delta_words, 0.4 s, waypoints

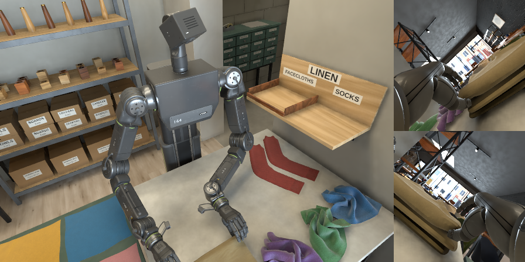R -123 839 365, 50 67 -56, 42 -75 -52, 42, tips 12 12 105, 18 66 105, 4 67 105, -10 67 102, -23 68 92. L 83 841 478, 34 67 -66, -31 74 60, 41, tips 12 -12 105, 18 -66 105, 3 -66 106, -11 -67 102, -23 -69 92. Base. Camera 907, -4 58 81, 100 8 0

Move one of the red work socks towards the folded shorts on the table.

R left 4 away 6 tipaway 0 open 1t500500500i500501500m500500500r500500500l500500500 L left 4 up 2 away 6 tipaway 0 open 1t500500500i500500500m500500500r500500500l500500500 B500500500
